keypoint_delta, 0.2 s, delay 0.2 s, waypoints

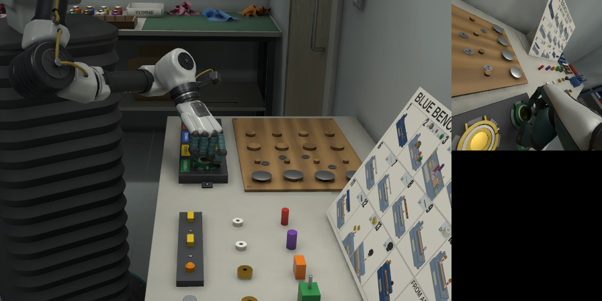R -35 528 1164, -5 100 -8, 65 -3 -76, 19, tips 17 23 106, 17 70 108, 6 44 68, -10 41 61, -21 40 55. Base. Camera 551, 1 39 92, 100 -2 0

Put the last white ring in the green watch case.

R501496501496501503502500496t500498500i500502500m500500500r500500500l500500500 B500500501
